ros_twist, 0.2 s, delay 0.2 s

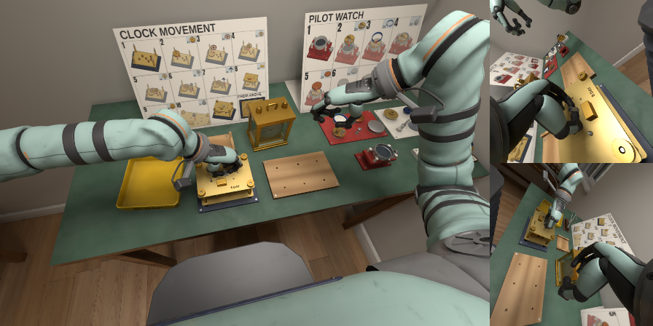R 363 -262 211, 0 0 -100, 54 84 0, 12, tips 14 22 90, 15 56 91, 5 37 62. L 356 -30 85, -3 -2 -100, -17 98 -1, 4, tips 14 -26 91, 16 -47 92, 6 -37 56. Base. Head -12 53. Camera 113 -16 534, 50 -12 -86, -21 -98 2

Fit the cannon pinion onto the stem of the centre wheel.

right_twist: {linear: {x: 0.000, y: 0.000, z: 0.000}, angular: {x: 0.00, y: 0.00, z: 0.00}}
right_gripper: {position: 0.012}
right_thumb: {thumb_x: 0.000, thumb_y: 0.000, thumb_z: 0.000}
right_index: {index_x: 0.000, index_y: 0.000, index_z: 0.000}
right_middle: {middle_x: 0.000, middle_y: 0.000, middle_z: 0.000}
left_twist: {linear: {x: 0.000, y: 0.000, z: 0.000}, angular: {x: 0.00, y: 0.00, z: 0.00}}
left_gripper: {position: 0.006}
left_thumb: {thumb_x: 0.000, thumb_y: 0.015, thumb_z: 0.000}
left_index: {index_x: -0.002, index_y: -0.015, index_z: 0.001}
left_middle: {middle_x: 0.000, middle_y: 0.000, middle_z: 0.000}
cmd_vel: {linear: {x: 0.000, y: 0.000}, angular: {z: 0.00}}
head: {pan: 0.00, tilt: 0.00}
